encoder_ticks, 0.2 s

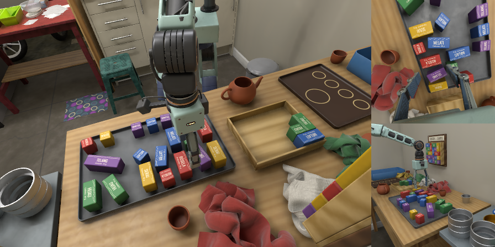R joints -8 55 -11 59 10 67 69, 678 34 900, 0 0 -100, -95 -32 0, 80. Torso joints 335. Camera 982 67 1352, -65 -7 -75, -2 100 -8
1952,2678,1918,2715,2166,2809,2837,80,335

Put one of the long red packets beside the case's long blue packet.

1970,2693,1917,2702,2166,2806,2821,80,335
